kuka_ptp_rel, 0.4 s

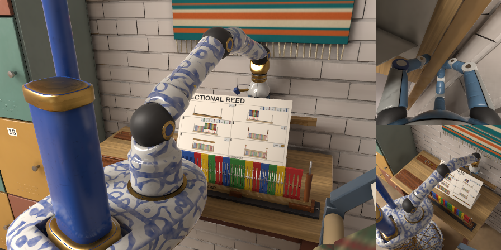R joints -6 56 0 56 1 64 -16, 687 72 162, 6 3 -100, 93 36 7, 18, tips 0 -26 147, 7 10 141, -6 10 141. Torso joints 585. Base. Camera -426 -574 664, 67 63 -39, 67 -74 -3

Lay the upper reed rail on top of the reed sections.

PTP_REL {A1 0.44, A2 -6.60, A3 0.40, A4 -2.80, A5 0.23, A6 8.92, A7 -0.01}
GRIP(2.9)
SET_index({index_x 0.4, index_y -1.2, index_z -0.3})
SET_middle({middle_x -0.2, middle_y -0.1, middle_z -0.2})
